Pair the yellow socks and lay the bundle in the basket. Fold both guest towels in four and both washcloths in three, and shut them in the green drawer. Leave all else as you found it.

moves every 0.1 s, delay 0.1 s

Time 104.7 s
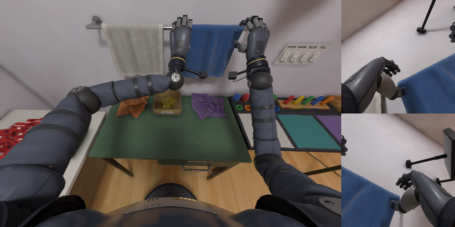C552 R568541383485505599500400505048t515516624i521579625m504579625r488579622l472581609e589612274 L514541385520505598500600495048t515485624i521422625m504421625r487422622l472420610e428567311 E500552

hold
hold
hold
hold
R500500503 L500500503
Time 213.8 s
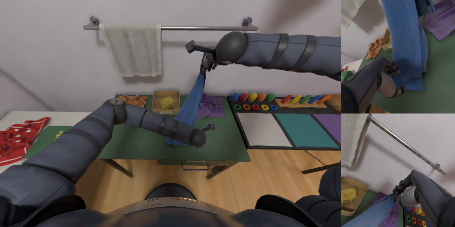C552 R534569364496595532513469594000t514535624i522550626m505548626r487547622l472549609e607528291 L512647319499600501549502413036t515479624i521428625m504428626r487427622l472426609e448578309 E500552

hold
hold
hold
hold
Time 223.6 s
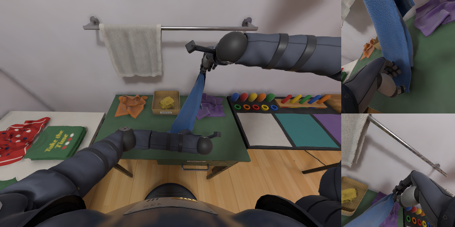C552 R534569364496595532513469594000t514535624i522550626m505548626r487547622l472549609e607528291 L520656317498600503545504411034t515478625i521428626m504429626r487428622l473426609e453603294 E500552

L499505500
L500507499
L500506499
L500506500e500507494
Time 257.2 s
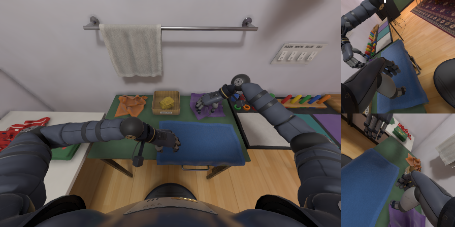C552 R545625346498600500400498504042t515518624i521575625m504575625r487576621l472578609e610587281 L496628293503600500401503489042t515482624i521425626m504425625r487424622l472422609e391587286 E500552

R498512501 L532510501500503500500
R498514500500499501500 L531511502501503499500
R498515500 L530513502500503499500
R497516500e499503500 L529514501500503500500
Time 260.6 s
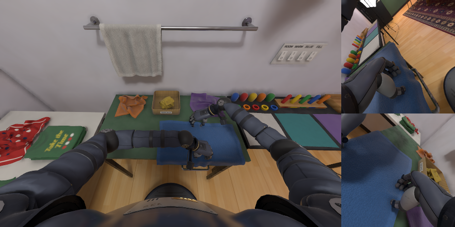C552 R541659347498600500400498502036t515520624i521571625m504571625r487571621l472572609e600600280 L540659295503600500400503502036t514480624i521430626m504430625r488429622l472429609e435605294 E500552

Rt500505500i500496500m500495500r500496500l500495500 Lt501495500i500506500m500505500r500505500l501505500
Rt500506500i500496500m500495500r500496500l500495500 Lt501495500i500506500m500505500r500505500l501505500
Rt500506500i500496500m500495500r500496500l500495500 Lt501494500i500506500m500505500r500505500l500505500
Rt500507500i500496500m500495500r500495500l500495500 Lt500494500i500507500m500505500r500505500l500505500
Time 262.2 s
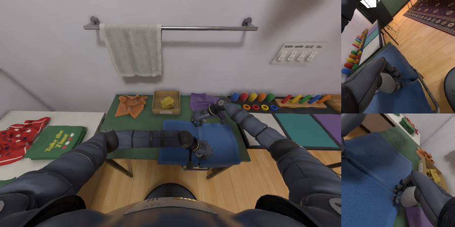C552 R541659346497600500400497501005t515530625i522551626m504551627r487548622l472549609e601600280 L540659295504600500400504502001t514466625i520450625m504450625r487452622l472451609e435605294 E500552

R502504500t503533487i498487493m501490495
Rt505539482i498482491m501488494 Lt506463482
hold
Ri499481491 Lm500510495
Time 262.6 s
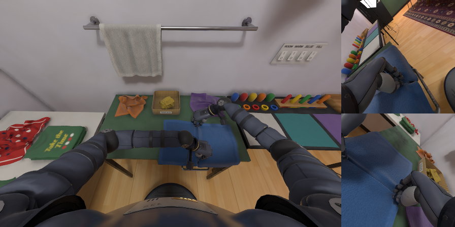C552 R541659346497600500400497502000t516536624i521551625m503549625r487547622l472549609e600600280 L540659295504600500400504502000t514464624i522451625m504450625r487453622l472451609e435605293 E500552

Rt504536482i498480491m503490495
Rm503489495 Lt506463482
Lm503510495
hold
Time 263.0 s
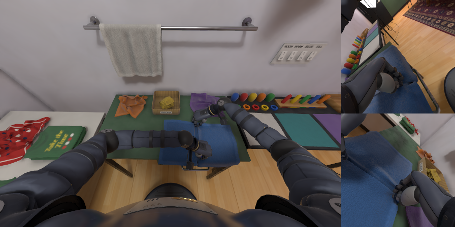C552 R541659347497600500400497502000t517537625i521551626m505548626r487547622l472549609e600600280 L540659295504600500400504502000t512464624i522452625m502451625r487452622l472451609e435605293 E500552

hold
Lm503511495
hold
hold
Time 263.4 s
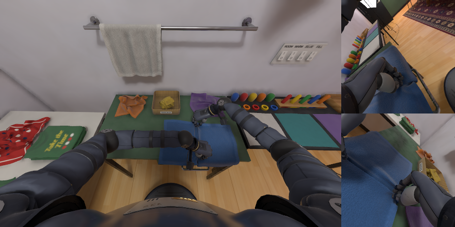C552 R541659347497600501400497502000t517536625i522551626m507548626r487547622l472549609e600600280 L540659295504600500400504502000t512463624i522452625m502450625r487452622l472451609e435605293 E500552

hold
hold
hold
hold
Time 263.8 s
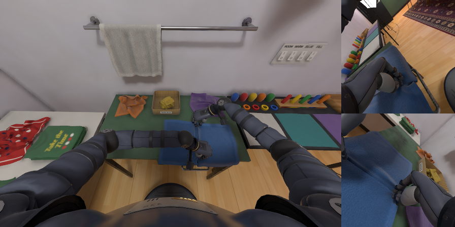C552 R541659347497600501400497502000t517536625i522551626m507548626r487547622l472549609e600600280 L540659295504600500400504502000t512463624i522452625m502451625r487452622l472451609e435605293 E500552

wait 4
R501503499 L499502501
R501501500 L499500501
R500497500 L499497501
R500493501 L499493501i497519490
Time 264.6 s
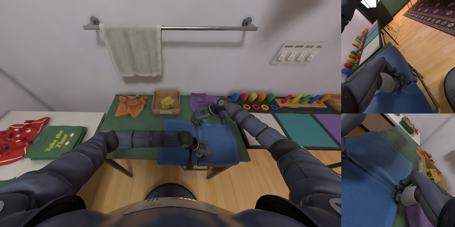C552 R541659346497600500400497502000t517536625i522551626m507548626r487547622l472549609e601599280 L540659295503600500400503502000t512463624i522452625m502450626r487452622l472451609e435605293 E500552

R500488501 L500487501
R500483501 L500484500
R500480502 L500481500t508472485m504514492
R500478503 L500478501
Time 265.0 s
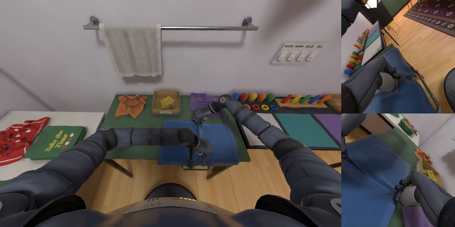C552 R541653347497600500400497502000t517536625i522550626m507548626r487547622l472549609e602598280 L539653295503600500400503502000t511455622i521457623m501448628r487453622l472451609e434603295 E500552

R501477503 L500477502
R500477502 L500477502
R500477502 L500477501
R500477503 L500477501
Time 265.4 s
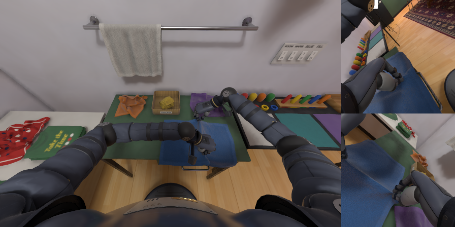C552 R541643348497600500400497502000t517536625i522550626m507548626r487547622l472549609e603595281 L540643296503600500400503501000t512453621i521456623m506445629r487453622l472451609e434600297 E500552

R501476503e503488506 L500476502e501486509
R501476504 L501476503
R502476504 L502476502
R502476503 L503476502
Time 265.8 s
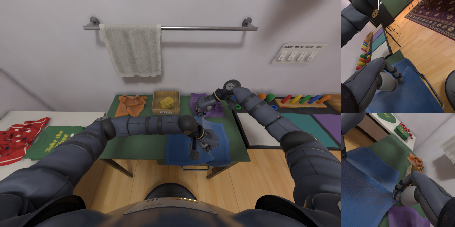C552 R541632349497600500400497502000t517536625i522550626m507548626r487547622l472549609e605590283 L540632297503600500400503501000t512453621i521456623m507445629r487453622l472451609e435595301 E500552

R503475504 L504476503
R504476505 L504476504
R504476505 L504477504
R504477504 L505477504
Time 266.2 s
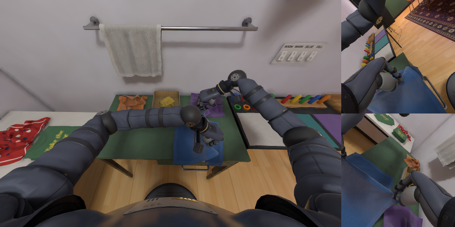C552 R543621351497600500400497502000t517536625i522551626m507548626r487547622l472549609e605586286 L541622299504600500400504501000t512453621i521456623m507445629r487453622l472451609e437589304 E500552

R505478504 L506477503
R506478504 L507478503
R506479503 L507479503
R507479503 L507479502
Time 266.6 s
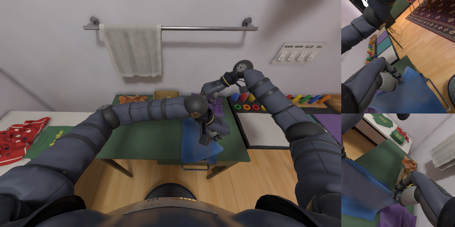C552 R545612353497600500400497502000t517536625i522551626m507548626r487547622l472549609e606582288 L544612300503600500400503502000t512453621i521456623m507445629r487453622l472451609e441584307 E500552

R509481502 L508481502
R510481502 L511481501
R512482502 L513482501
R515482502 L515483501e514479506
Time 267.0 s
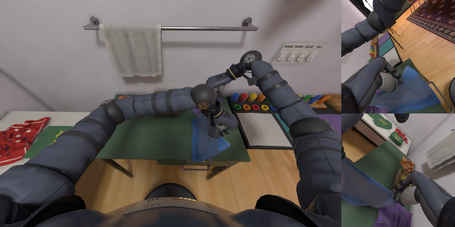C552 R549603354497600500400497502000t517536625i522551626m507548626r487547622l472549609e607579289 L549603301503600500400503502000t512453621i521456623m507445629r487453622l472451609e446579309 E500552

R517483501 L517484501e513472507
R517485501 L517484500e514470506
R517487501 L516486500e513473504
R515489500 L515489500e513477502
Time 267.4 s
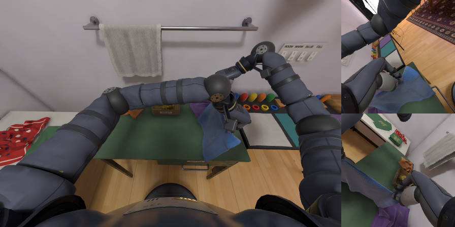C552 R557596354497600500400497502000t517536625i522551626m507548626r487547622l472549609e609575289 L556596302503600500400503502000t512453621i521456623m507445629r487453622l472451609e452568311 E500552

R512491500 L512492500e510482501
R509493500 L509493500e506484501
R506495500 L506495500e503486501
R503497500e502495500 L503497500e502491500
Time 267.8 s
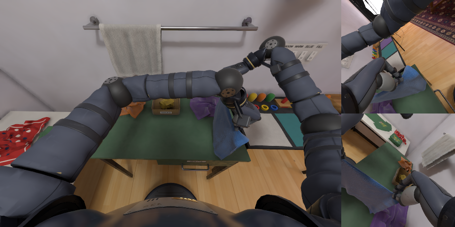C552 R562592354497600500400497502000t517536625i522551626m507548626r487547622l472549609e610572288 L561592302503600500400503502000t512453621i521456623m507445629r487453622l472451609e457559312 E500552

R501499501 Le501497500
hold
hold
hold
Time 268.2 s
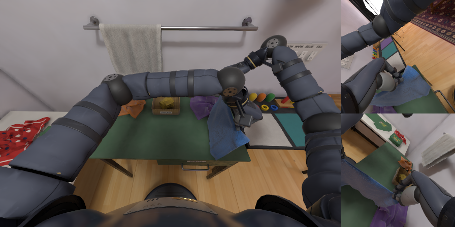C552 R563592355497600500400497502000t517536625i522551626m507548626r487547622l472549609e611571288 L562592302503600500400503502000t512453621i521456623m507445629r487453622l472451609e458557312 E500552

hold
hold
hold
hold
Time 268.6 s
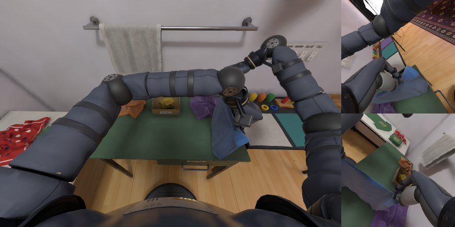C552 R563592355497600500400497502000t517536625i522551626m507548626r487547622l472549609e611571288 L562592302504600500400504502000t512453621i521456623m507445629r487453622l472451609e457557312 E500552

hold
hold
hold
hold
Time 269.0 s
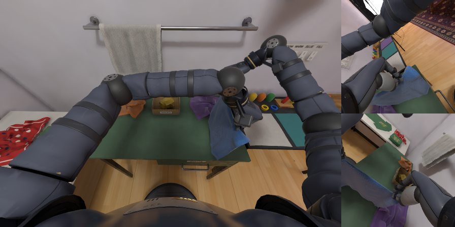C552 R563592355497600500400497502000t517536625i522551626m507548626r487547622l472549609e611571288 L562592302504600500400504502000t512453621i521456623m507445629r487453622l472451609e457557312 E500552

hold
hold
hold
hold
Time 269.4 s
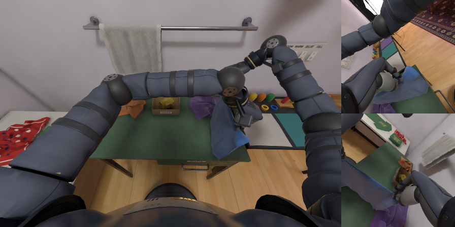C552 R563592355497600500400497502000t517536625i522551626m507548626r487547622l472549609e611571288 L562592302504600500400504502000t512453621i521456623m507445629r487453622l472451609e457557312 E500552

hold
hold
hold
hold
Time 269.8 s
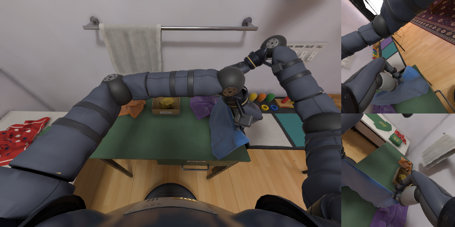C552 R563592355497600500400497502000t517536625i522551626m507548626r487547622l472549609e611571288 L562592302504600500400504502000t512453621i521456623m507445629r487453622l472451609e457557312 E500552

hold
hold
hold
hold
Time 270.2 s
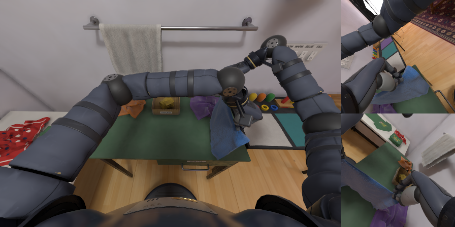C552 R563592355497600500400497502000t517536625i522551626m507548626r487547622l472549609e611571288 L562592302503600500400504502000t512453621i521456623m507445629r487453622l472451609e457557312 E500552

hold
hold
hold
hold
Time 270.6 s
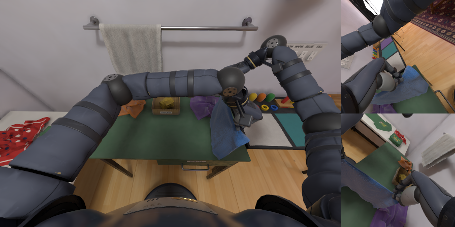C552 R563592355497600500400497502000t517536625i522551626m507548626r487547622l472549609e611571288 L562592302504600500400504502000t512453621i521456623m507445629r487453622l472451609e457557312 E500552

hold
hold
hold
hold
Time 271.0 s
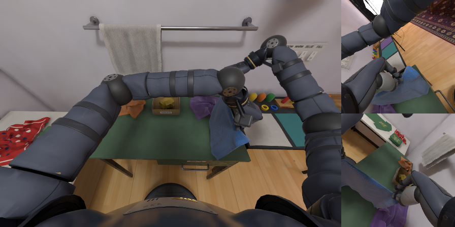C552 R563592355497600500400497502000t517536625i522551626m507548626r487547622l472549609e611571288 L562592302503600500400504502000t512453621i521456623m507445629r487453622l472451609e457557312 E500552

hold
hold
hold
hold
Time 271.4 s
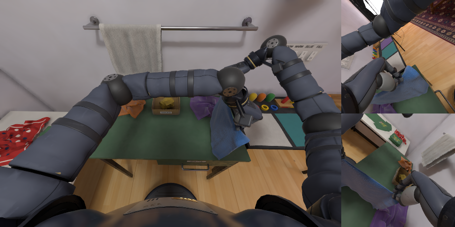C552 R563592355497600500400497502000t517536625i522551626m507548626r487547622l472549609e611571288 L562592302503600500400504502000t512453621i521456623m507445629r487453622l472451609e457557312 E500552

hold
hold
hold
hold
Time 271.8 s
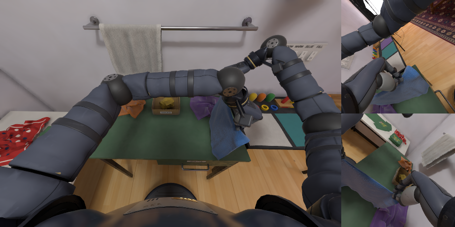C552 R563592355497600500400497502000t517536625i522551626m507548626r487547622l472549609e611571288 L562592302503600500400504502000t512453621i521456623m507445629r487453622l472451609e457557312 E500552

hold
hold
hold
hold
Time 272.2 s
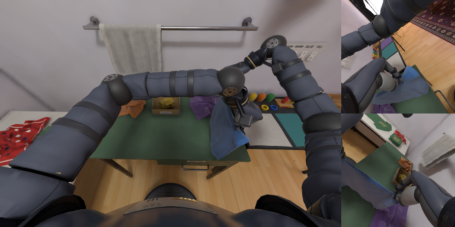C552 R563592355497600500400497502000t517536625i522551626m507548626r487547622l472549609e611571288 L562592302503600500400504502000t512453621i521456623m507445629r487453622l472451609e457557312 E500552

hold
hold
hold
hold
R500501499 L499501499e500497500
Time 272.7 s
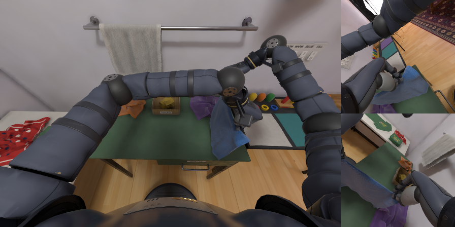C552 R563592355497600500400497502000t517536625i522551626m507548626r487547622l472549609e611571288 L562592302504600500400504502000t512453621i521456623m507445629r487453622l472451609e457557312 E500552

R499502499 L499502499e498492501
R497504500 L497505499
R495507500 L496507499
R494509500 L494509499
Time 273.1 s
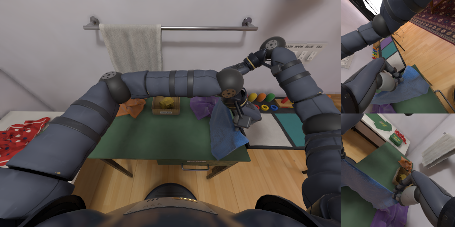C552 R562593354497600500400497502000t517536625i522551626m507548626r487547622l472549609e611572288 L561593302503600500400503502000t512453621i521456623m507445629r487453622l472451609e456555313 E500552

R493512500 L493512499
R492515500 L491514499
R490516500 L490516499
R488517500 L488517499500500499500
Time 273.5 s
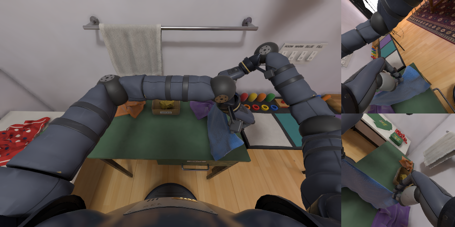C552 R559599354497600500400497502000t517536625i522551626m507548626r487547622l472549609e610575288 L557599301504600500400504502000t512453621i521456623m507445629r487453622l472451609e452559313 E500552

R486518500500500499500 L486518500
R484519501500500497500 L484519500500500498500
R483518500500500497500 L483518499500500497500
R483517500500500498500 L483517500499500497500
